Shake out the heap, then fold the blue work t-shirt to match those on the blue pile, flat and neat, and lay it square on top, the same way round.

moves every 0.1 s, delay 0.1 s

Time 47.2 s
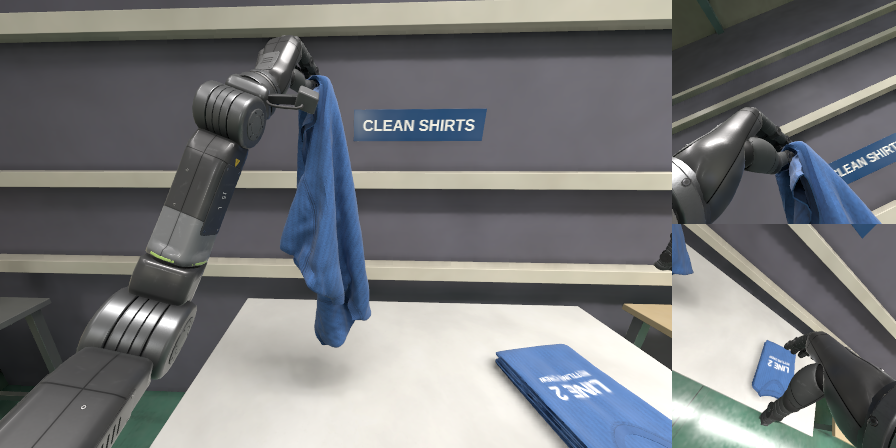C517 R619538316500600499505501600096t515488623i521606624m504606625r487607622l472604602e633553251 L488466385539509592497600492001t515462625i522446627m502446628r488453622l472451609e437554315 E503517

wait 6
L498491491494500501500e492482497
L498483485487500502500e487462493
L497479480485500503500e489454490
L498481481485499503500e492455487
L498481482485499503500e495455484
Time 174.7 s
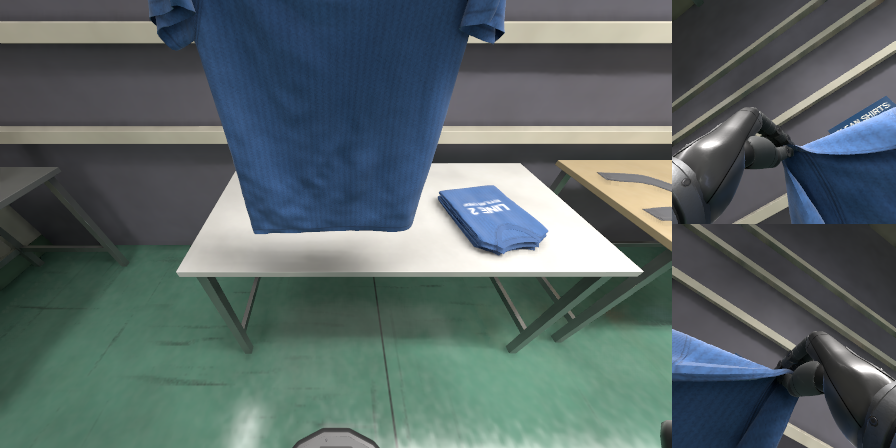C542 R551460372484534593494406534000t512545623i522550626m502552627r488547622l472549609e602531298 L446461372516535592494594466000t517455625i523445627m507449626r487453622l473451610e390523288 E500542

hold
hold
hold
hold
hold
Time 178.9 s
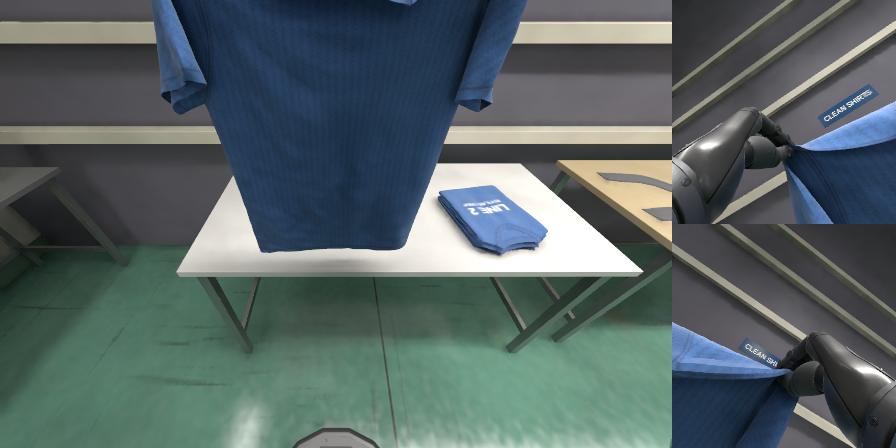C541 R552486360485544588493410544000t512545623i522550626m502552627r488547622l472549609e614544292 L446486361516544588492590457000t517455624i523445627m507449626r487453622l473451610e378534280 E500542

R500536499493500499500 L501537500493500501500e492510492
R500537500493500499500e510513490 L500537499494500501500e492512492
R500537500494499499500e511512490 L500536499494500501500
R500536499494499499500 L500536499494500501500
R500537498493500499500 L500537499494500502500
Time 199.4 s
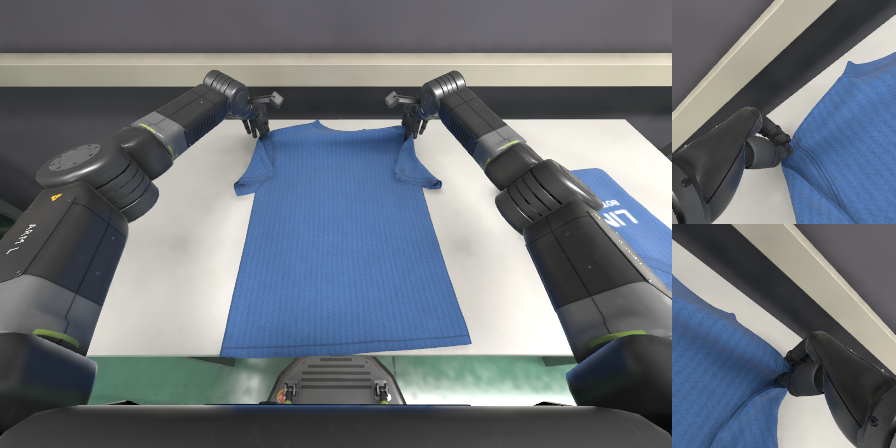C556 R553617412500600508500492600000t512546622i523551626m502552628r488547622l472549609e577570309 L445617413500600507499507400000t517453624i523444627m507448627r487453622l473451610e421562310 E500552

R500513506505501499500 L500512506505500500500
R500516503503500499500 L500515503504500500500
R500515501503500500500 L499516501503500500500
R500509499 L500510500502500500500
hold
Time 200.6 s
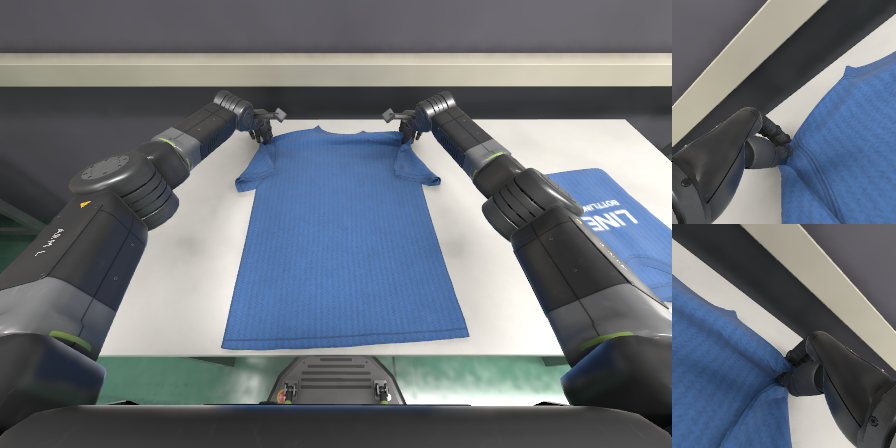C556 R553625415500599514501486599000t512546622i523551626m502552628r488547622l472549609e574574308 L445625416500599514499514401000t517453624i523444627m507448627r487453622l473451610e424567310 E500552

L500498497
hold
R500499498
hold
hold
hold
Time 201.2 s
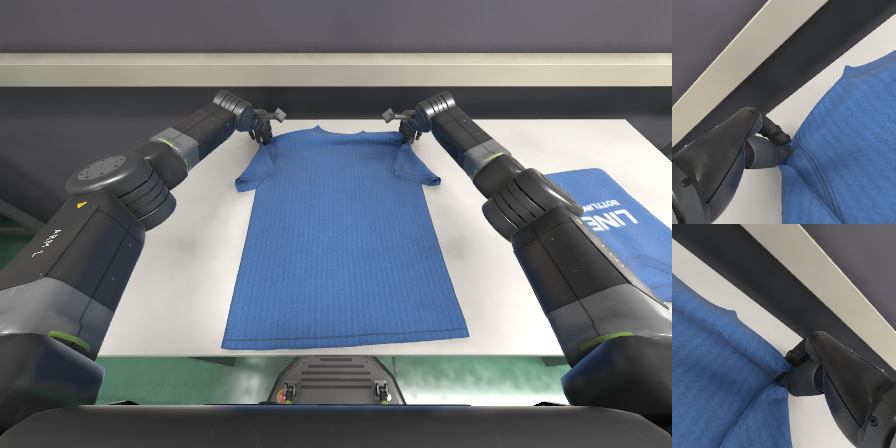C556 R553625415500599514501486599000t512546622i523551626m502552628r488547622l472549609e574574308 L445624416500599514499514401000t517453624i523444627m507448627r487453622l473451610e423567310 E500552

Rt507530482i496479489m503487492r499503500l500503501 Lt503467481i496524489m498511493r500497500l499497500
Rt505508495i498499498m502502497r499511501l498511502 Lt500491494i497507496m497497498r500489501l496488501
Rt503482501i499515500m500516498r499520501l499521501 Lt499517500i499488499m498486499r499480500l499481501
Rt503475502i499519500m499517497r500519500l501522499 Lt499526501i499484499m498485500r500478501l500481500
Rt503472503i499520499m500516498r501512499l502514499 Lt499528501i499483498m499483499r501487499l502489499
Rt500487501i499510499m500507499r501508499 Lt499514500i499492499m499490499r501493499l502493499
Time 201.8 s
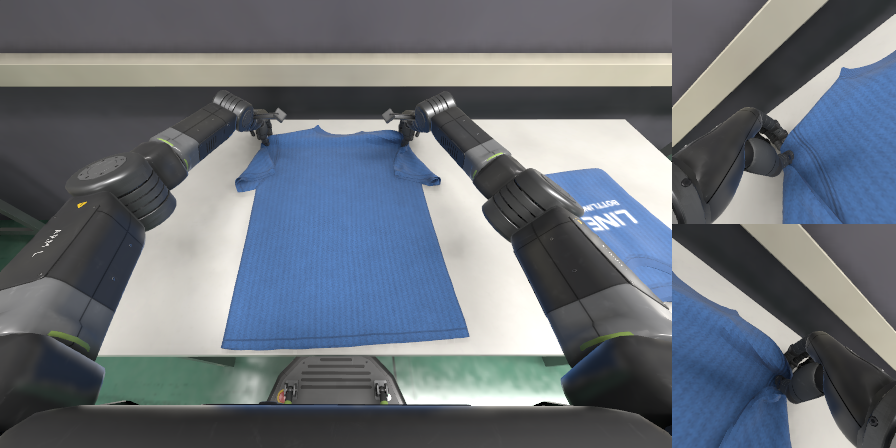C556 R553625415500599514501486599025t515528624i521567626m504569625r487567622l472572610e574574308 L445624416500599514499514401024t515472624i521431626m505434626r487431623l471430610e423567310 E500552

Ri500503500 Lt500503500i500498500m500496500l501496499
Rt500501500l500501500
Ri500499500 Li500501500
Ri500499500m500499501
hold
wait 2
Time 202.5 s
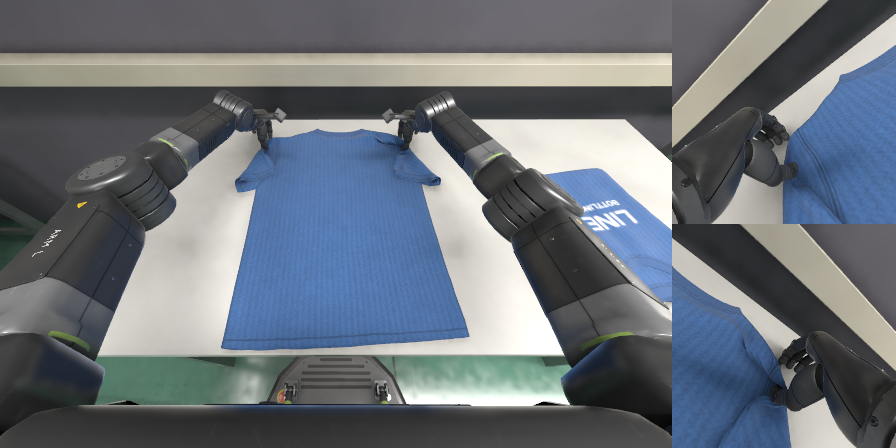C556 R553625415500599514501486599037t515521624i521572625m504572626r488573622l472575610e574574308 L445624416500599514499514401037t515479625i521427625m504427626r488427622l472425609e423567310 E500552

hold
hold
R499498498
hold
R500498497
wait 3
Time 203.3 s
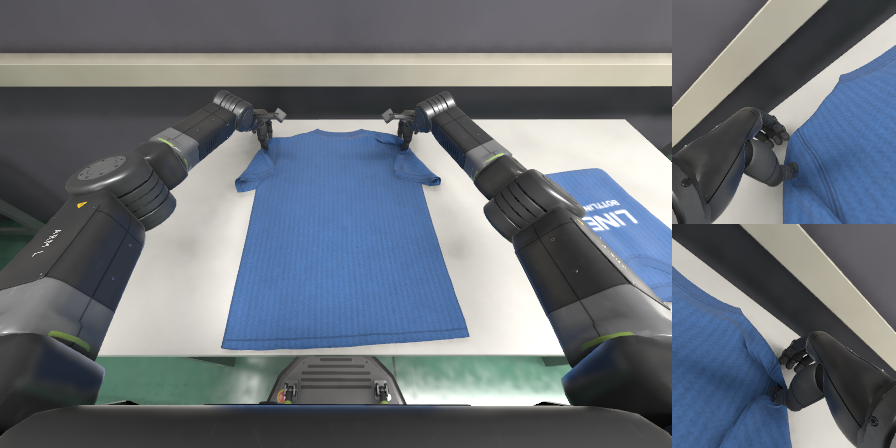C556 R553624415500599514501486599037t515521624i521572625m504572626r488573622l472575610e575574308 L445624416500599514499514401037t515479625i521427625m504427626r488427622l472425609e423567310 E500552

R502486500 L498486499
R504472501 L496473501
R505466501 L495466501
R506470499 L495469499e494484501
R511475493 L489475493
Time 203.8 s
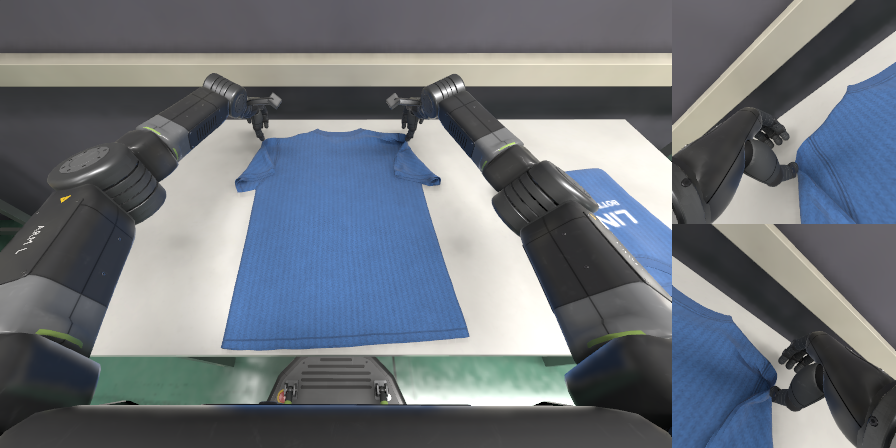C556 R555612416500599514501486599037t515521624i521572625m504572626r488573622l472575610e578569309 L443612417500599514499514401037t515479625i521427625m504427626r488427622l472425609e420561310 E500552

R517482486e525496493 L482482486
R521486481499500500500 L478486481499500500500
R522487480 L478486480
R522488480498500501500 L478487480499500500500
R523488480 L477487481498500500500
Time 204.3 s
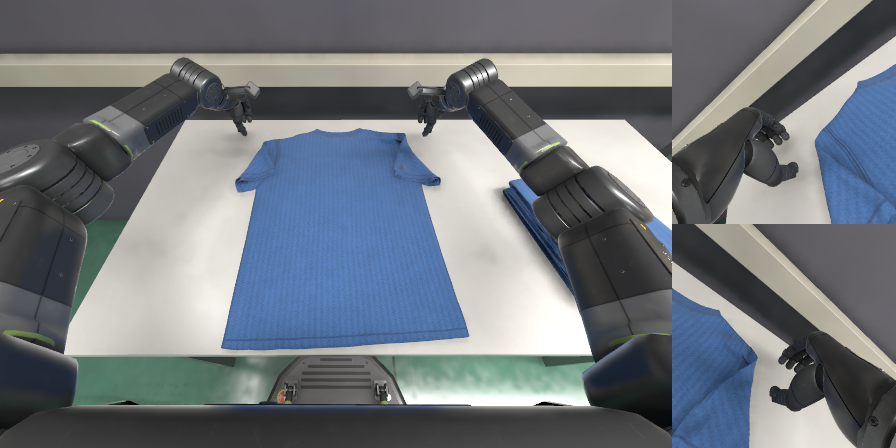C556 R566605407500599512501488599037t515521624i521572625m504572626r488573622l472575610e593569303 L432605408500599513499513401037t515479625i521427625m504427626r488427622l472425609e403558303 E500552

R522488481 L478488481
R522487481499500500500 L478487481
R522487480 L477487481499500500500
R522487480498499500500 L477487481
R522488481 L478487481499500500500
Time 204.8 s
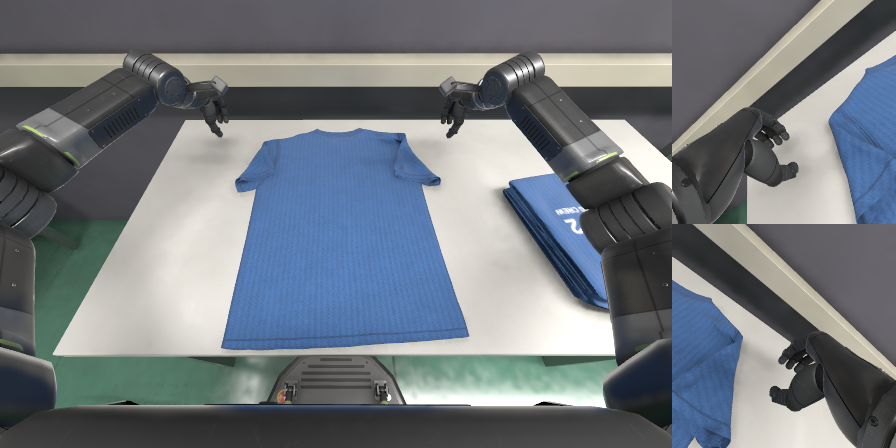C556 R578598397500599511501489599037t515521624i521572625m504572626r488573622l472575610e606568295 L419599398500599511499511401037t515479625i521427625m504427626r488427622l472425609e391555295 E500552

R522487481499500500500 L478487481498500500500
R523488480 L478488481e483492484
R521488482499500500500e517492486 L480489482
R513492489 L487492488499500500500
R504496496
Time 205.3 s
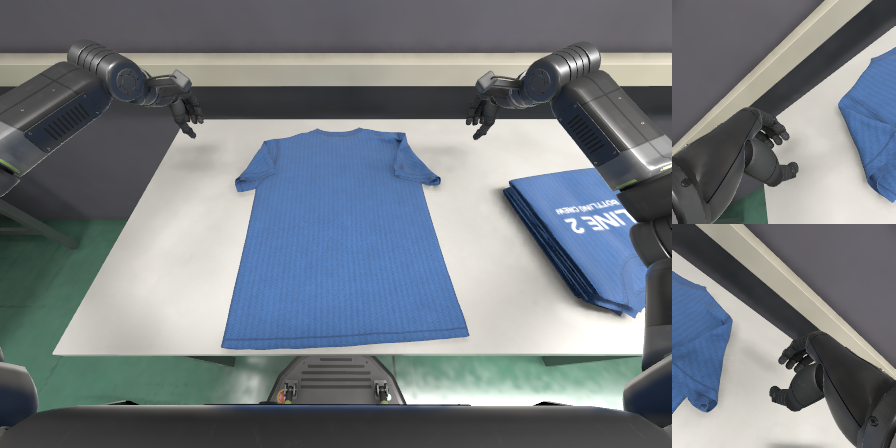C556 R589593388500600509501491600037t515521624i521572625m504572626r488573622l472575610e615565287 L409593390500600509499509400037t515479625i521427625m504427626r488427622l472425609e382552287 E500552

hold
hold
hold
hold
hold
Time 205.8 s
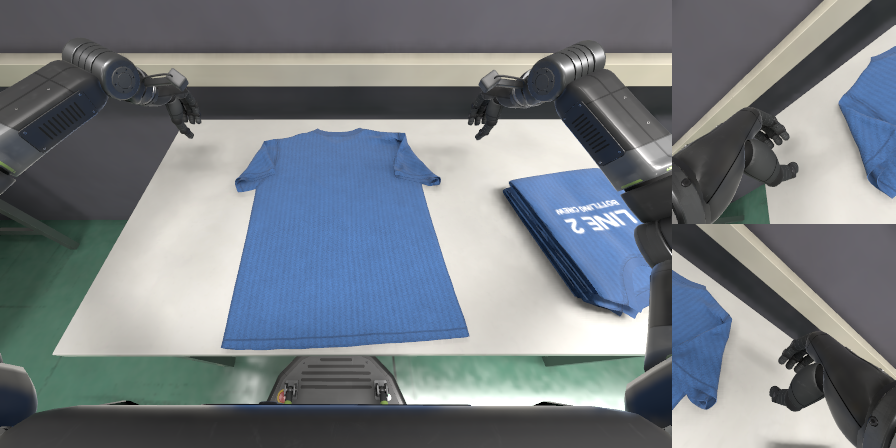C556 R589593388500600509501491600037t515521624i521572625m504572626r488573622l472575610e615565287 L409593389500600509499509400037t515479625i521427625m504427626r488427622l472425609e382552287 E500552

hold
hold
R490505499t500505500i500494500m500494500r500494500l500495500 L511505499t500494500i500505500m500506500r500506500l500506500
R480510498499500500500t500511500i500489500m500488500r500489500l500490500 L521510499t500488500i500511500m500512500r500511500l500511500
R476513497t500511500i500488500m500489500r500489500l500489500 L525513499499500500500t500488500i500512500m500512500r500512500l500511500
R477512497t500506500i500494500r500494500l500495500 L524513499t500494498i500503499m500502499r500506500l500505500
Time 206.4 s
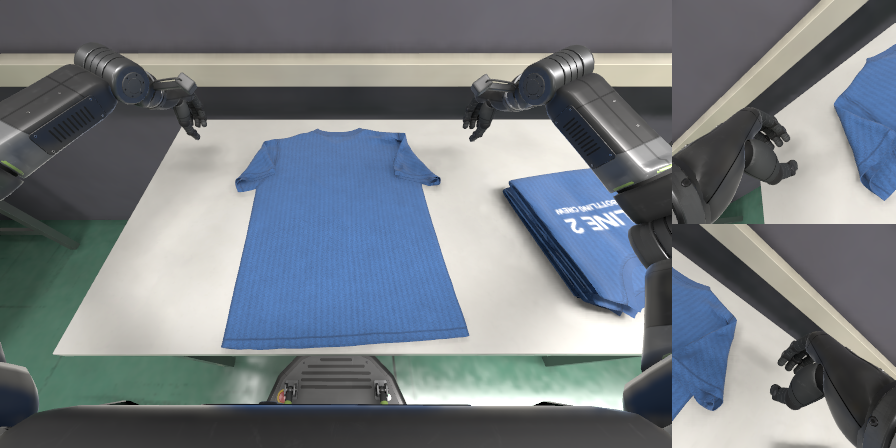C556 R583596388500600508501492600021t515528624i521565626m504564626r487565622l472568610e613567289 L415596389500600508499508400020t515471625i521435625m504436626r488435622l472434609e384554289 E500552

R476512497t500503500i500497500r500497500l500496500 L524513498t502482494i500509497m500505498r500503500l500503500
R476512497499500500500t500501500 L524513498t500499500i500501500m500501500
R476512497t500506498i500495499m500498499 L525514498499500500500t501488496i500508498m500506498
R476513497t500501500i500499500m500499500 L525514498t502479490i499513495m500508497
R477513497499500500500t500504499i500498499m500498499 L524513498t499506502i500498501m500499501
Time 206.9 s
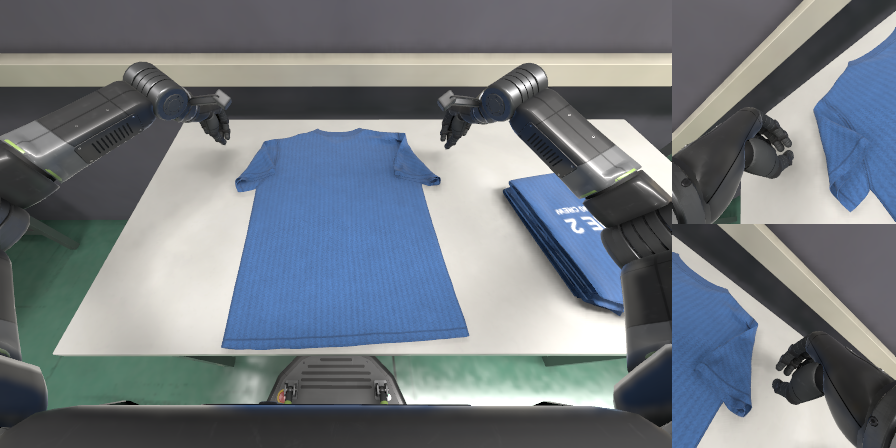C556 R570603387500600507501493600009t516535623i521558625m504559625r487560622l472562610e609571291 L428604389500600507499507400000t516456621i521445623m504443624r488440622l472438609e389557293 E500552

R476512497t499499501i500502500m500501500 L524513498t499509504m500497502e511502510
R477512497m500501500 L524512499499500500500t500512504m500495502e512504509
R477512497 L524512499e513506509
R477512497499500501500 L525513498t500503501
R477513497 L523514498
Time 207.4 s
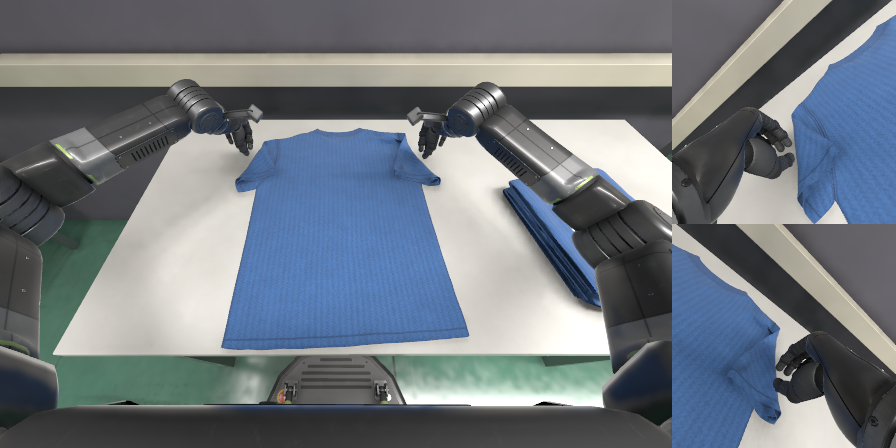C556 R557611385500600506501494600010t515534624i521559625m504559625r487560622l472562610e603575294 L441612389500600506499506400010t515465624i521441625m504440625r488440622l472438609e395560298 E500552

R482517498 L518517498
R486521498 L513520499
R490524498e493509501 L509522499
R492524498e495508500 L508521499
R496515498 L505513499
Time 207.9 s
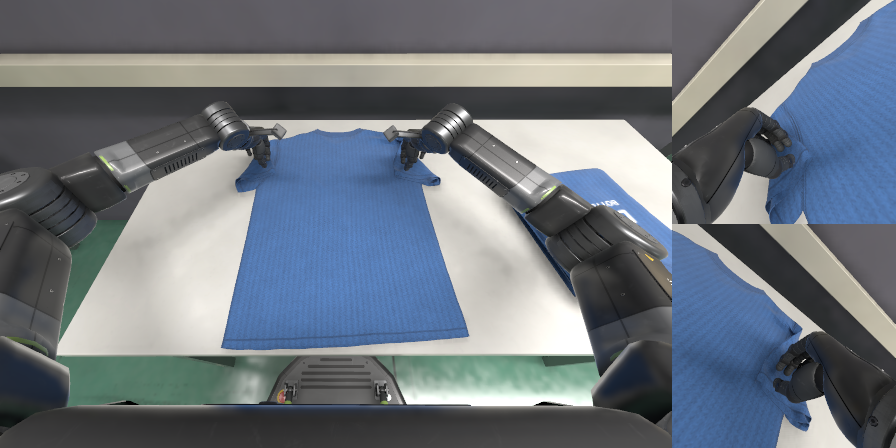C556 R549622385500600505501495600010t515534624i521559625m504559625r487560622l472562610e598580295 L449623388500600506499506400010t515466625i521441625m504440625r488440622l472438609e400566300 E500552

L502503499
R500498499
hold
hold
hold
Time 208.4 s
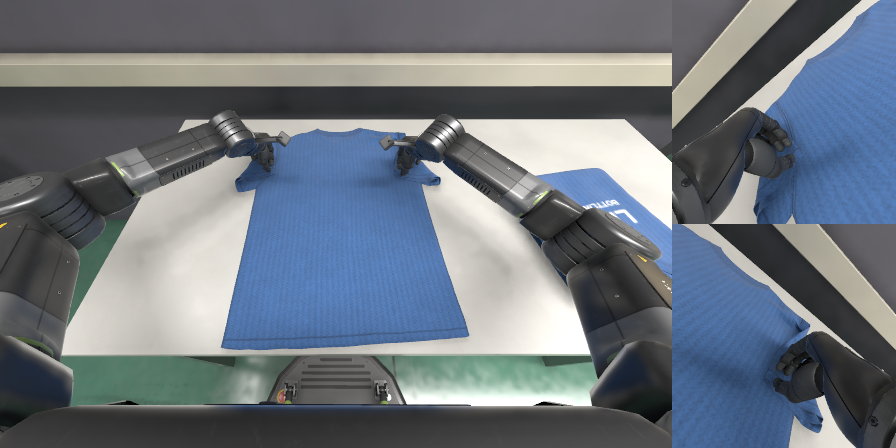C556 R549625384500600505501495600010t515534624i521559625m504559625r487560622l472562610e598581295 L450625388500600506499506400010t515466625i521441625m504440625r488440622l472438609e400567300 E500552

R500499500 L499499500
L499500500
hold
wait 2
R506499502 L494499501
R512499505 L487499503
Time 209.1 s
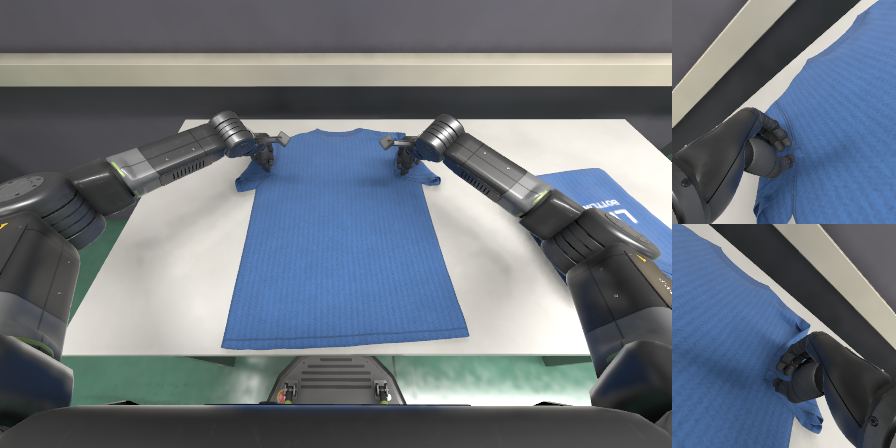C556 R549625385500600505501495600010t515534624i521559625m504559625r487560622l472562610e598581295 L450625389500600506499506400010t515466625i521441625m504440625r488440622l472438609e400567300 E500552

R515499505 L484499503
R515500505 L485499503
R515500505 L484499503
R515499505 L484499503
R514499505 L485499503
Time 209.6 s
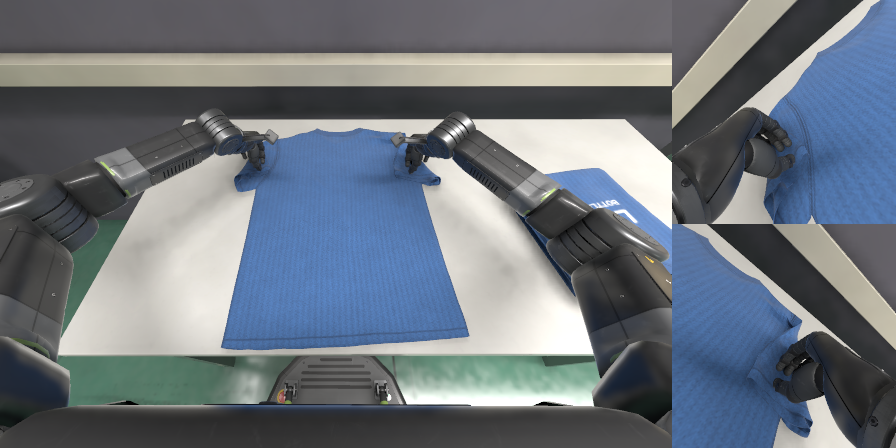C556 R557625388500600505501495600010t515534624i521559625m504559625r487560622l472562610e600580294 L441625391500600506499506400010t515466625i521441625m504440625r488440622l472438609e397566298 E500552

R515499505 L485499503e498496500
R515500505 L485499503
R513500505 L486499503500500500500
R508499502 L491499502
hold
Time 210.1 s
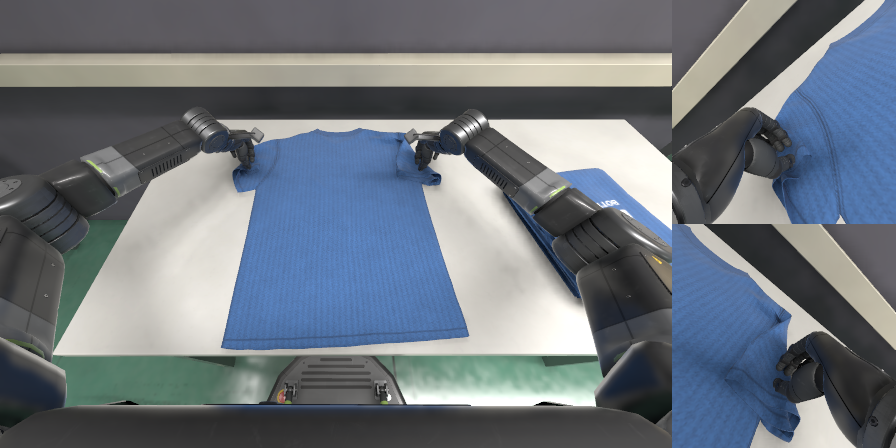C556 R564626391500600505501495600010t515534624i521559625m504559625r487560622l472562610e601579294 L433626393500600505499505400010t515466625i521441625m504440625r488440622l472438609e396565297 E500552

hold
R500499499
R499498499
R495492497
R491485495
R487488494
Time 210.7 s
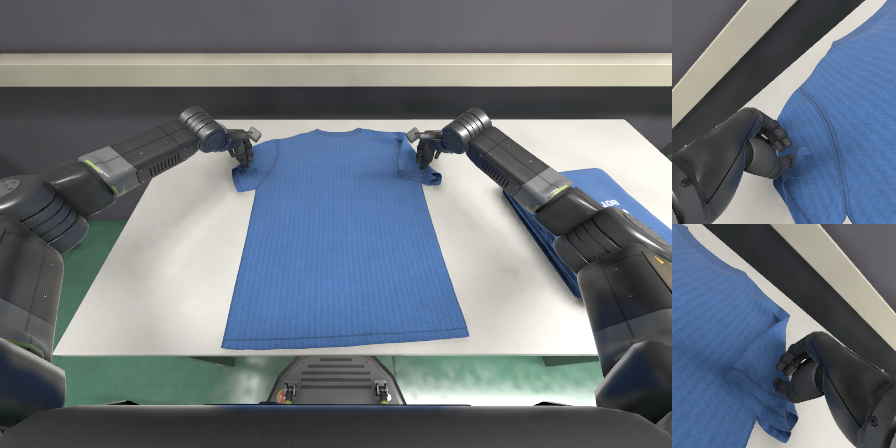C556 R563624391500600505501495600010t515534624i521559625m504559625r487560622l472562610e601578294 L433626393500600505499505400010t515466625i521441625m504440625r488440622l472438609e396565297 E500552

R482494493
R480498492
R479499492
R480499493
R483501493e494500504
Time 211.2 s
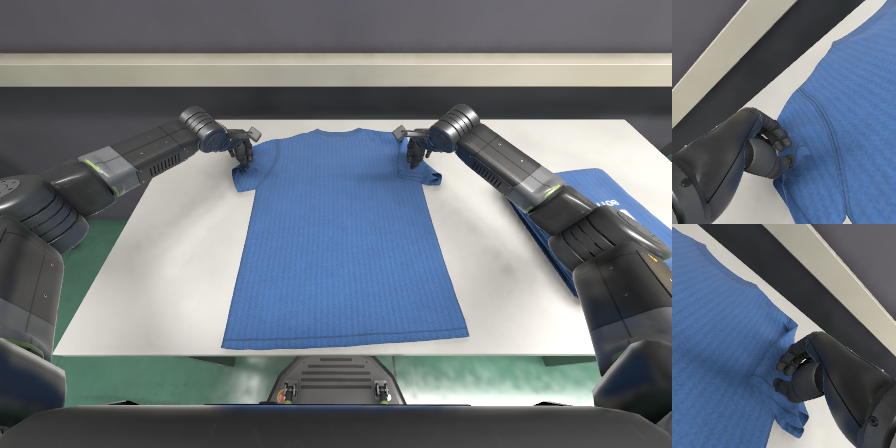C556 R553621387500600505501495600010t515534624i521559625m504559625r487560622l472562610e599580295 L433626393500600505499505400010t515466625i521441625m504440625r488440622l472438609e396565297 E500552

R489509495
R496515498
R500512499
hold
R501499499
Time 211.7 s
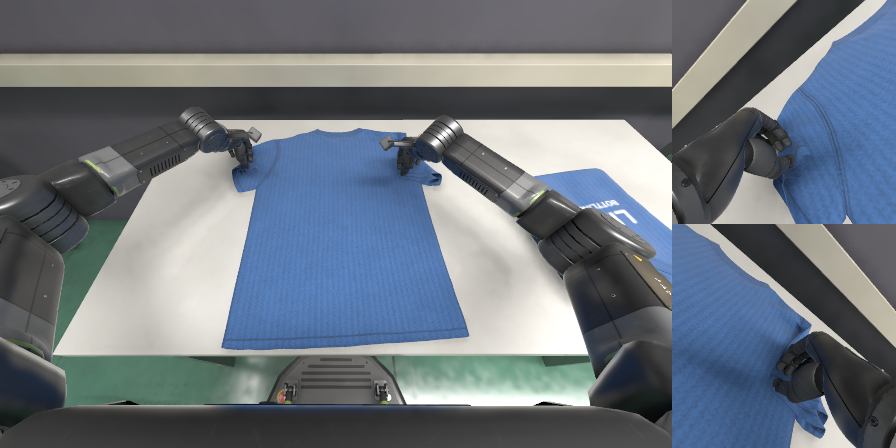C556 R549626386500600505501495600010t515534624i521559625m504559625r487560622l472562610e597581296 L433626393500600505499505400010t515466625i521441625m504440625r488440622l472438609e396565297 E500552

hold
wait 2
R506499501t501500500 L500499499
R513499503
R516499505 L499500499
R515499505 L499500499
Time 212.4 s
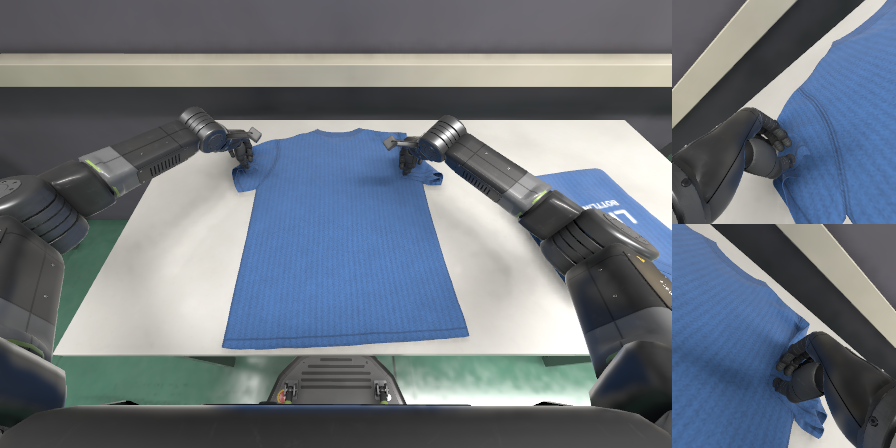C556 R553627387500600505501495600010t516534624i521559625m504559625r487560622l472562610e599581295 L433626393500600505499505400010t515466625i521441625m504440625r488440622l472438609e396566297 E500552

R514499504t499500500 L499500499
R515499504 L498500499
R515499505 L495500500
R515499505t499500500 L491499502
R514499505t499500500 L488499502
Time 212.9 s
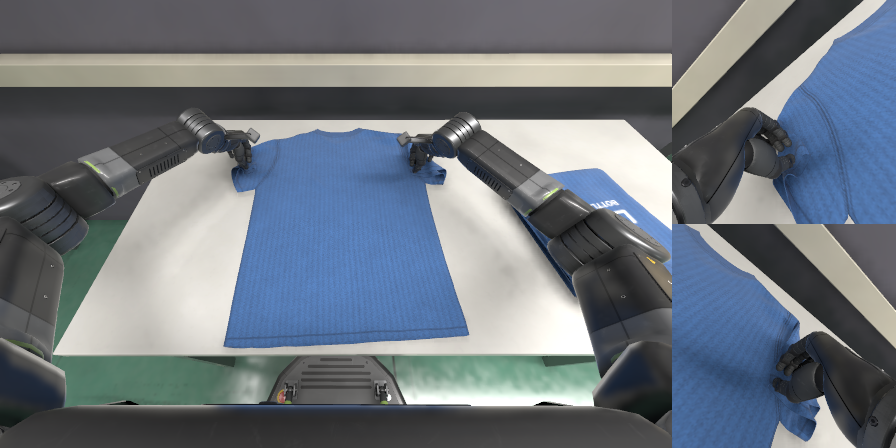C556 R561626390500600505501495600010t516534624i521559625m504559625r487560622l472562610e600580294 L431627394500600505499505400010t515466625i521441625m504440625r488440622l472438609e396566297 E500552

R514499505 L486499502
R514499505t499500500 L486500503
R514500504t499500500 L487500503
R515500504 L487499503
R515499505 L487499503
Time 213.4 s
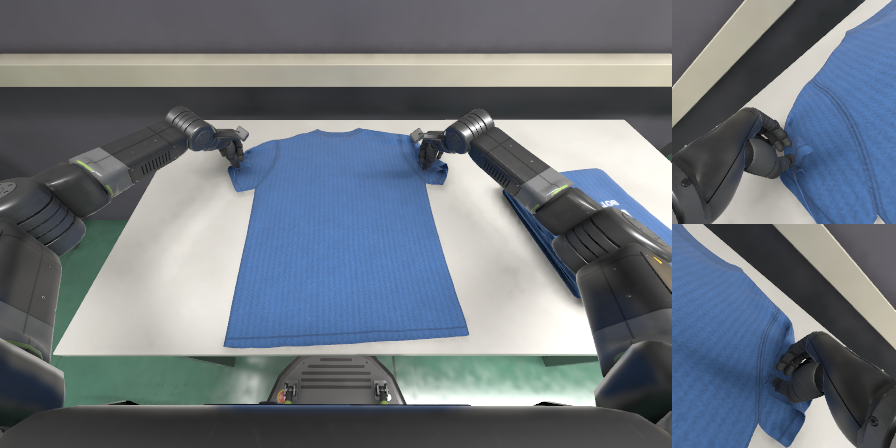C556 R568627393500600505501495600010t515534624i521559625m504559625r487560622l472562610e601579294 L424627396500600505499505400010t515466625i521441625m504440625r488440622l472438609e395566296 E500552

R515499505 L487499502
R514500505 L487499502
R509499502 L492498501
R503499500
hold
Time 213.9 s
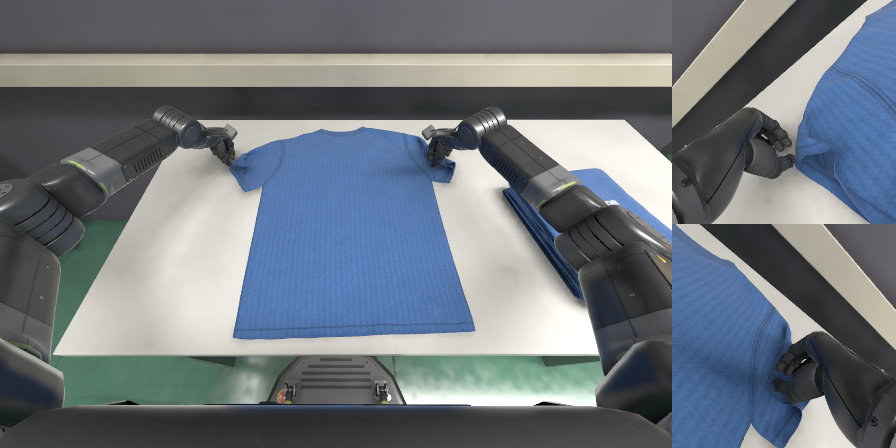C556 R574627396499600505501495600010t515534624i521559625m504559625r487560622l472562610e601578294 L418627397500600505499505400010t515466625i521441625m504440625r488440622l472438609e395566296 E500552

hold
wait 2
L501490498t500502500i500498500m500498500r500498500l500498500
L501481497t500508500i500493500m500493500r500493500l500492500
L500477497t500513500i500487500m500488500r500487500l500490500
L502478496t500514500i500486500m500486500r500486500l500488500e496488500
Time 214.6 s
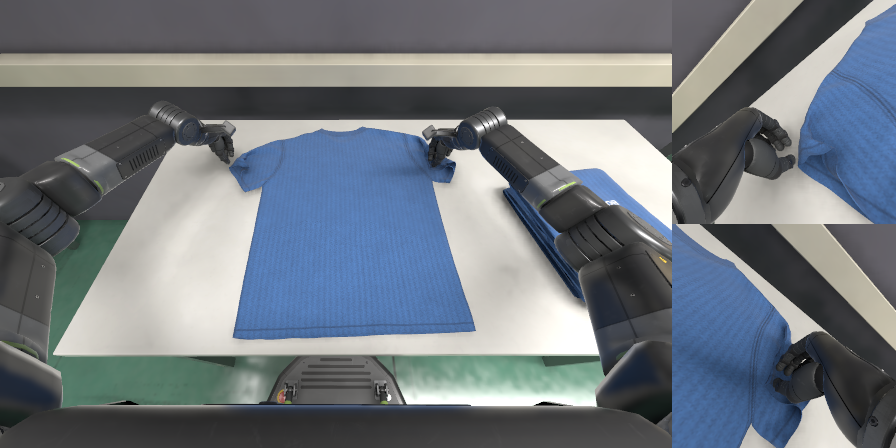C556 R574627396500600505501495600010t515534624i521559625m504559625r487560622l472562610e601578294 L418622397500600506499506400020t515471625i521436625m504436625r488435622l472433609e393564295 E500552

L507484495l500490500
L513490493
L518495491m500499500
L520496491
L521497491
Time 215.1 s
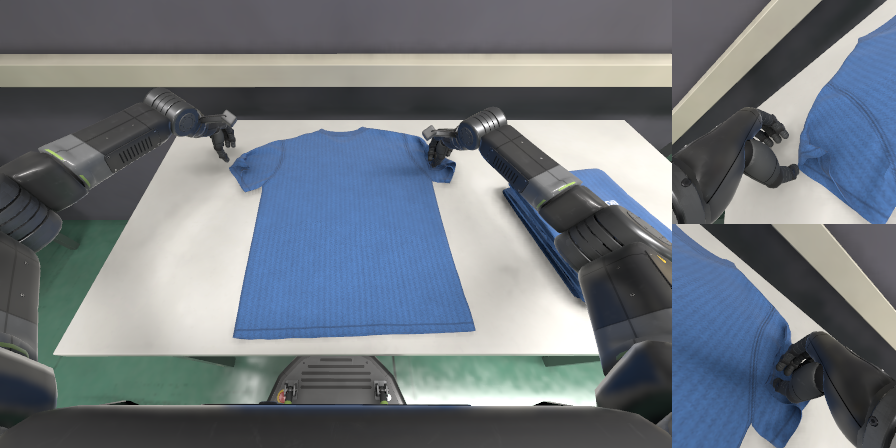C556 R574627396500600505501495600010t515534624i521559625m504559625r487560622l472562610e601578294 L424616394500600506499506400043t515482625i521424625m504424625r487423622l472421609e392561295 E500552

L519499492
L513505494
Rt499499500 L507513497
L503518498
L501518499
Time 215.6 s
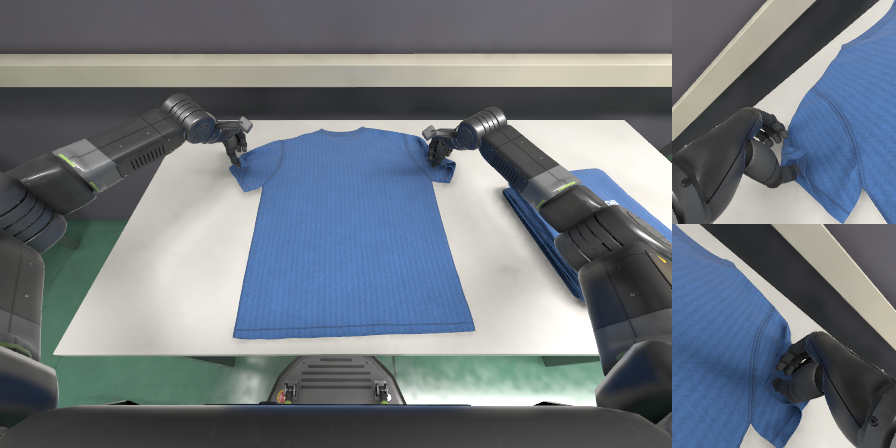C556 R574627396500600505501495600010t515534624i521559625m504559625r487560622l472562610e601578295 L431620391500600505499505400043t515482625i521424625m504424625r487423622l472421609e393564295 E500552

L499511499
Rt499500500
hold
hold
Lt500494500i500504500m500505500r500505500l501505500
hold
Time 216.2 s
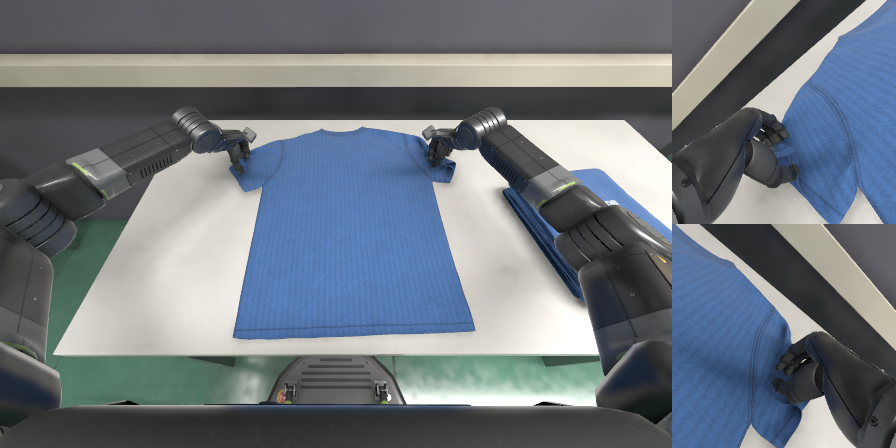C556 R574627396500600505501495600010t515534624i521559625m504559625r487560622l472562610e601578294 L431624391500600505499505400043t515482625i521424625m504424625r488423622l472421609e393565295 E500552

Lt500494500i500504500m500505500r500505500l500505500
Lt500495500i500504500m500505500r500505500l500504500
Lt500496500m500505500r500505500l500505500
Lt500496500i500504500m500505500r500505500l500505500
Lt500495500m500505500r500505500l500505500
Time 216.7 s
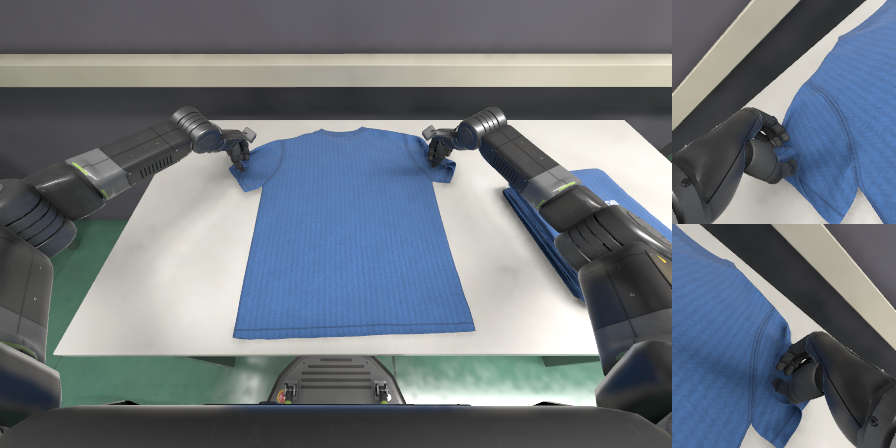C556 R574627396500600505501495600010t515534624i521559625m504559625r487560622l472562610e601578294 L431624391500600505499505400027t515474625i521431625m504433625r488432622l473430609e393565295 E500552

Lt500495500i500503501m500505500r500505500l500505500
Lt500495500i500503501m500505500r500505500l500505500
Lt500495500i500505500m500505500r500505500l500505500
Rt500500501 Lt500495500i500507500m500505500r500505500l500505500
Lt500495500i500506500m500505500r500505500l500505500
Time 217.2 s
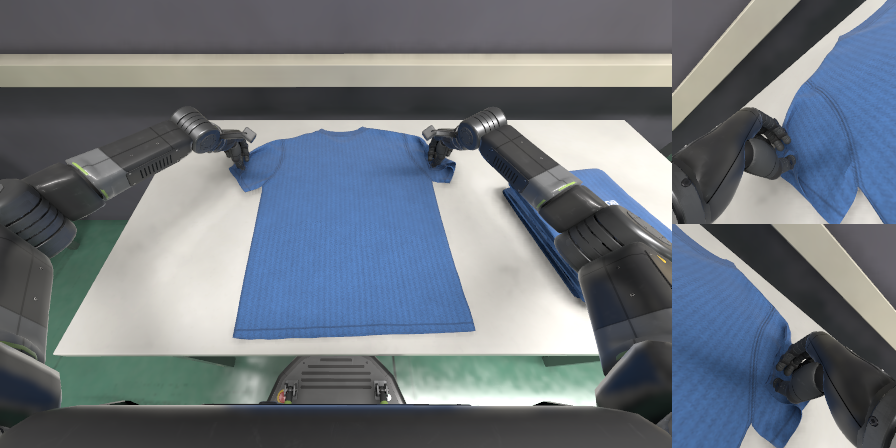C556 R574627396500600505501495600010t515534624i521559625m504559625r487560622l472562610e601578294 L431624391500600505499505400012t515466625i521437626m504441625r488440622l472438609e393565295 E500552

Lt500495500i500506500m500505500r500506500l500505500
Lt500495500i500507500m500505500r500506500l500506500
Lt499495500i500507500m500505500r500506500l500506500
Rt500499499 Lt499494500i500507499m500505500r500506500l500506500
Lt500494500i500508498m500506500l501505500
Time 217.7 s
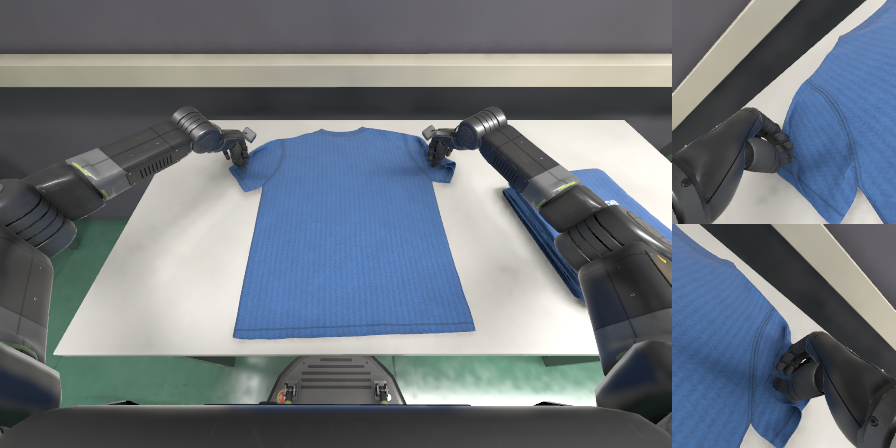C556 R574627396500600505501495600010t515534625i521559625m504559625r487560622l472562610e601578295 L431624391500600505499505400000t515459625i521447626m504448626r487449622l472447609e393565295 E500552

Li500504499m500501499
Rt499499500 Lt502480493i499513495m500507497
Lt504464482i497521490m501511494
Lt507455473i496527486m502514493
Rt499500500 Lm502513493
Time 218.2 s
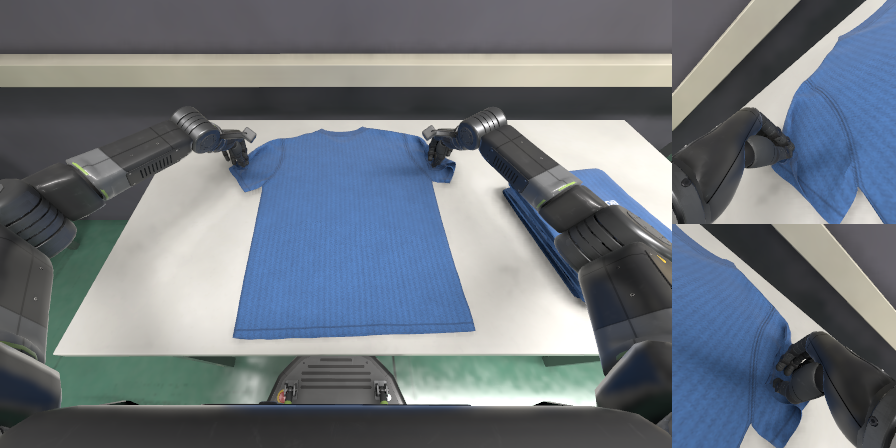C556 R574627396500600505501495600011t515534624i521559625m504559625r487560622l472562610e601578294 L431624391500600505499505400000t514452624i523449626m504452626r487453622l473451609e393565295 E500552

L499495500
L497491501t508462476
L495489501m503512493
L495489501
L495490501
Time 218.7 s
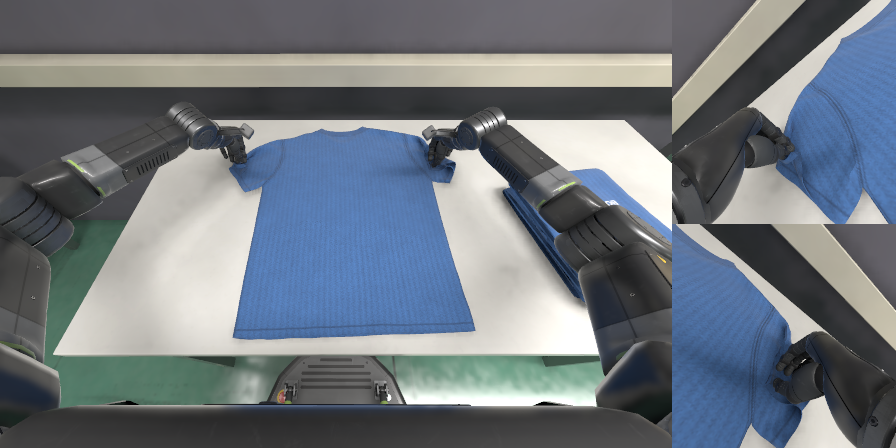C556 R574627396500600505501495600010t515534624i521559625m504559625r487560622l472562610e601578294 L430621391500600506499506400000t513449623i522450626m503453625r487453622l473451609e392563295 E500552

L496490501
L498493500e500494502
Lt501507501i499499500m501497500r500497500l500497500
Lt500509501i500499500m500497500l500496500
Lt500508500
